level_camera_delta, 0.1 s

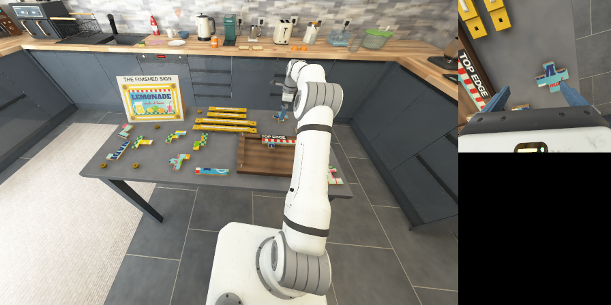R 297 511 720, -1 100 -1, 27 1 96, 105. Base. Head 9 50. Camera 594, 0 77 64, 100 0 0

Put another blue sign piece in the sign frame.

R516516538501477499500
